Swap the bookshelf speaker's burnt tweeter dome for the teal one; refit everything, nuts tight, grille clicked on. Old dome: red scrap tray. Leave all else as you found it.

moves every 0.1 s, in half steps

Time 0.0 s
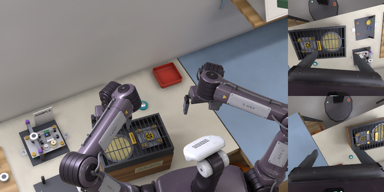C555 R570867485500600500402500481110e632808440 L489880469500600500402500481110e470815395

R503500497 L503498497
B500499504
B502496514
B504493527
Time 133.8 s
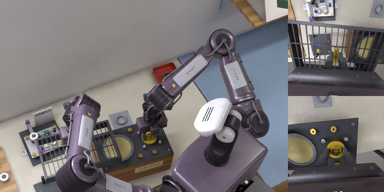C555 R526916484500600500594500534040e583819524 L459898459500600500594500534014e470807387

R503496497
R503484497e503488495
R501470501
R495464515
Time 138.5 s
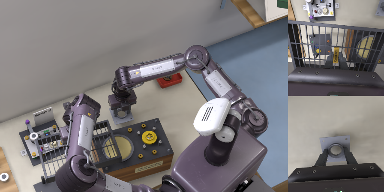C555 R498939527500600501594500534048e567839521 L459898459500600500594500534014e470807386

R507398493
R514398482499500499500e517442493
R523404469e523442493
R537418451
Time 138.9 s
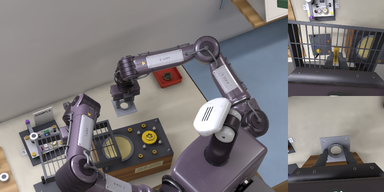C555 R501917522500600500594500534048e573826521 L459898459500600500594500534014e470807386

R546434435
R553456424
R557474417e531468499
R560488414e526470496
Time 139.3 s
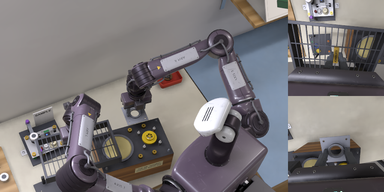C555 R513909504500600501594500534048e582818522 L459897459500600500594500534014e470807386

R560496411e520486501
R557500414e511498503
R553500424e507498502
R540500446
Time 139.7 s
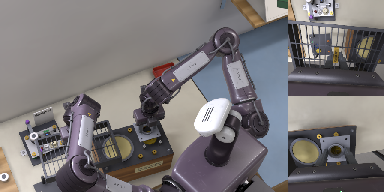C555 R524909487500600501594500535048e585816522 L459898459500600500594500534014e470807386

R525500465
R514500482
hold
hold
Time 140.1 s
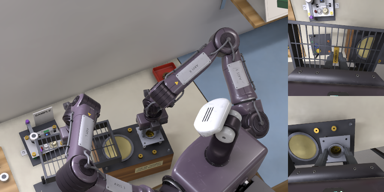C555 R526909484500600500594500534048e586816522 L459898459500600500594500534014e470807387

R503506500
R504510499
R503512497
R501512499
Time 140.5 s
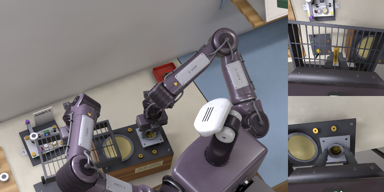C555 R526911484500600500594500534048e585817523 L459897459500600500594500534014e470807387

R503512500
R504512499
R504512499
R503510500
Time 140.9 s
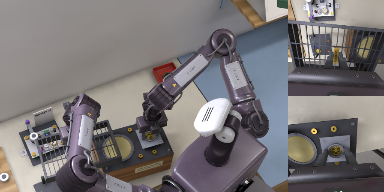C555 R526914484500600500594500534048e584818523 L459898459500600500594500534014e470807386

hold
hold
hold
R504500499500500500510
R504500499500500500508
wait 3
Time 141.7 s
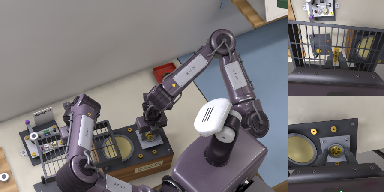C555 R526915484500600500594500534056e583819523 L459898459500600500594500534014e470807386

hold
R503490500
R503478500
R494470502500496500500
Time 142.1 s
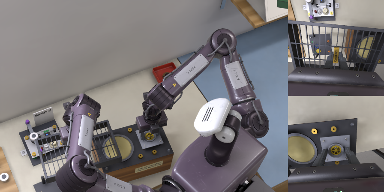C555 R526913484501600500594500534056e584818523 L459898459500600500594500534014e470807386

R481468509500486500500
R465476518500478500469
R450488525500470500500e476488482
R443496529499466501500e467492478
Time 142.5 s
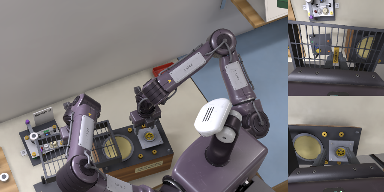C555 R519908488501600500587499549053e581815520 L459897459500600500594500534014e470807387

R442500528500466503500
R453504523501472501500
R472508514500482500500
R488510508501490501500
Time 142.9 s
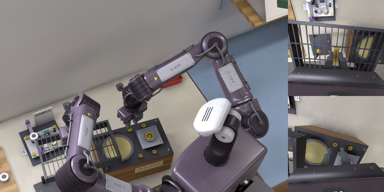C555 R508909493501600500575500566025e575815516 L459898459500600500594500534014e470807386

hold
hold
hold
hold
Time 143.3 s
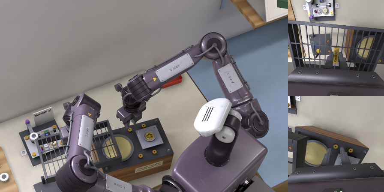C555 R507910493500600500574500567025e574815516 L459897459500600500594500534014e470807386

R503508497
R504520496
R506536498
R504546499
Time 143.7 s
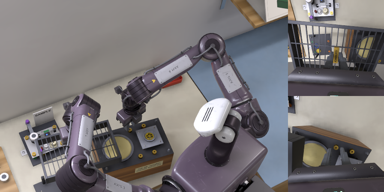C555 R507914493500600500574500567025e573817517 L459898459500600500594500534014e470807386

R503538500
R503522500
R504510499
hold
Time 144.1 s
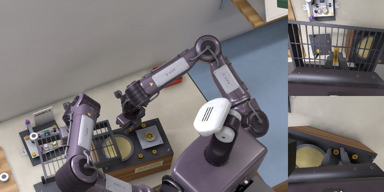C555 R507920493500600500574500567025e571821517 L459898459500600500594500534014e470807386

hold
R504498502500500500475
hold
R503498500
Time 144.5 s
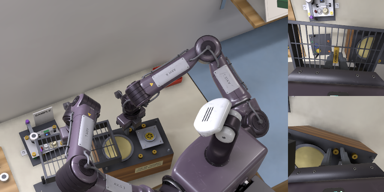C555 R507921493500600500574500567024e571821518 L459897459500600500594500534014e470807386

hold
hold
hold
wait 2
R504484499
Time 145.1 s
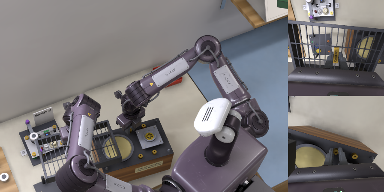C555 R507921493500600500574500567014e571821517 L459898459500600500594500534014e470807386

R504468499
R506448498
R512438495e519466491
R532454488
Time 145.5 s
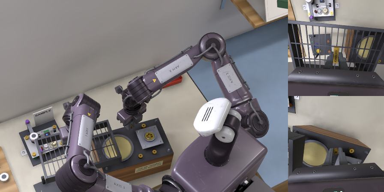C555 R508911492500600500574500567014e575815516 L459898459500600500594500534014e470807386

R548480479500502500500
R542502481
R528514489
hold
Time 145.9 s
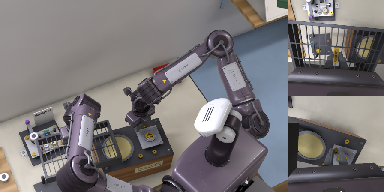C555 R516910489500600501574500567014e579814519 L459897459500600500594500534014e470807387

hold
hold
hold
R506506498
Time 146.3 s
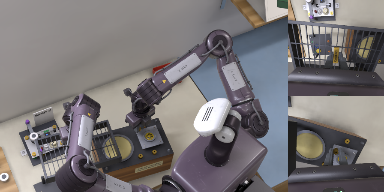C555 R516910488500600500574500567014e579814519 L459898459500600500594500534014e470807386

R504512499
R503512500
R503512500
R504512499
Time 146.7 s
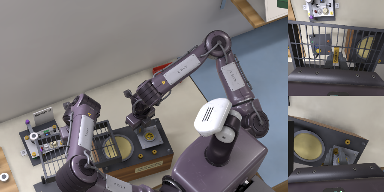C555 R516913488500600500574500567014e578816519 L459898459500600500594500534014e470807386

R504510499
hold
R504500499
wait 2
R504500499500500500510
R504500499500500500507
hold
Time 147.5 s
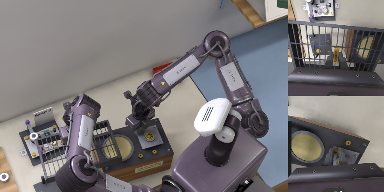C555 R516914488500600500574500567014e578817519 L459898459500600500594500534014e470807386

hold
hold
hold
R501498499499476501500
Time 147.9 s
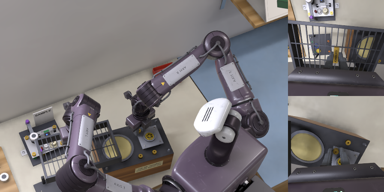C555 R516915488500600500574500567021e578817519 L459898459500600500594500534014e470807386

R503498500499432501500e498484489
R510498499500428500500
R521496497500464500500
R507496505500490500500
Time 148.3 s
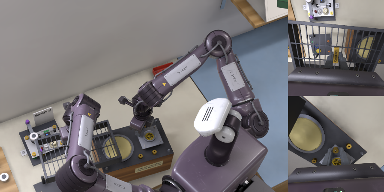C555 R518914488500600500542500591021e579814518 L459898459500600500594500534014e470807386

R469498522
R459500520
R483500496
R517498474
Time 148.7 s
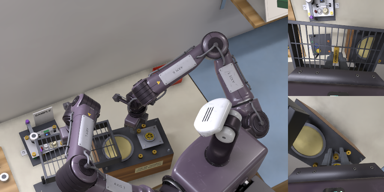C555 R512915490501600500541500591021e576814517 L459898459500600500594500534014e470807387

R544498469
R546496480
R530496500
R496498520
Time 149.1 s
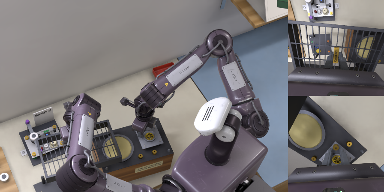C555 R519914487500600500541500591021e580814519 L460897459500600500594500534014e470807386

R457500530
R453500523
R480500496
R517498474e498494494
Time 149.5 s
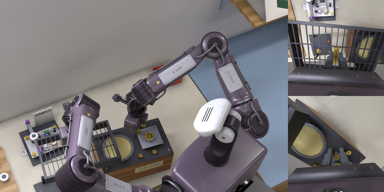C555 R512914491501600500542500591021e576815517 L459898459500600500594500534014e470807387

R547496469e517492504
R549496480e522496510
R530494500
R493496519
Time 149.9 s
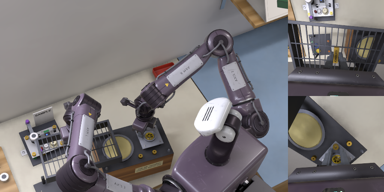C555 R519914487500600500541500591021e580813518 L460897459500600500594500534014e470807386

R456500531
R452502521
R480502496
R519500473
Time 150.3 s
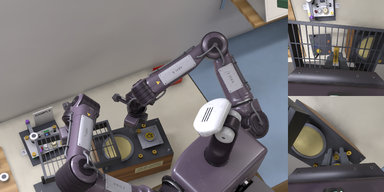C555 R511914491501600500542500591021e576815517 L459898459500600500594500534014e470807387

R547496469
R548496479
R527496500
R498496518
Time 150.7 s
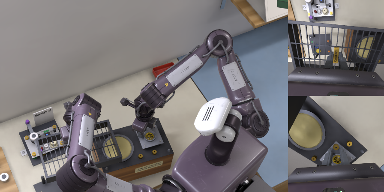C555 R519914487500600500541500591021e580814519 L460897459500600500594500534014e470807386

R472500522
R467500514
R480500499
R504500483
